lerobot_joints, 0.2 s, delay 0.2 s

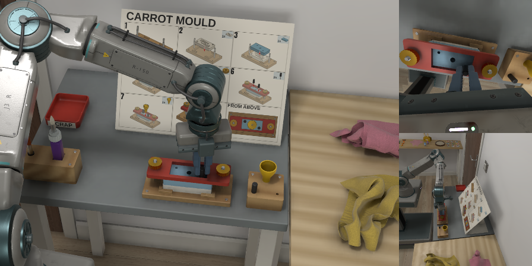R joints -14 58 -82 111 61 72 70, 414 -297 80, -1 0 -100, 34 -94 0, 11. Torso joints 444. Base. Camera -459 -434 982, 73 12 -67, 19 -98 3
{"j1.pos": -14.1, "j2.pos": 57.6, "j3.pos": -81.7, "j4.pos": 111.2, "j5.pos": 60.8, "j6.pos": 71.8, "j7.pos": 69.9, "grip.pos": 10, "t1.pos": 444.4, "forward.pos": 0.0, "left.pos": 0.0, "turn_left.pos": 0.0}

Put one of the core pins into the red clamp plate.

{"j1.pos": -14.0, "j2.pos": 58.6, "j3.pos": -81.6, "j4.pos": 111.3, "j5.pos": 61.7, "j6.pos": 71.9, "j7.pos": 69.5, "grip.pos": 0, "t1.pos": 444.1, "forward.pos": 0.0, "left.pos": 0.0, "turn_left.pos": 0.0}
